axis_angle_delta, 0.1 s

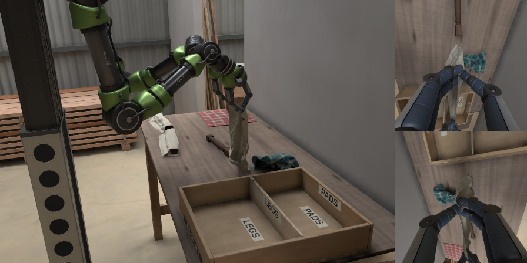R 553 -122 306, 23 -1 -97, -97 2 -23, 0, tips 0 -4 144, 12 2 144, -12 2 145. L 556 40 306, 24 1 -97, 97 3 24, 0, tips 0 5 146, 12 -4 147, -12 -4 147. Base. Camera 96 -1283 685, 23 91 -35, 96 -26 -4

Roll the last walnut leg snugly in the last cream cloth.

right position: 2.0 0.0 -1.0; rotation: 0.13 -0.99 0.00 1.4; thumb: 0.0 2.4 -1.7; index: 0.0 -1.7 -0.9; middle: 0.0 -2.0 -1.1
left position: 2.0 0.1 -1.0; rotation: -0.20 -0.98 0.00 1.5; gripper: 0.0; thumb: 0.0 -1.0 -0.4; index: 0.0 0.9 -0.4; middle: 0.0 0.9 -0.4
base: 0.0 0.0 0.0
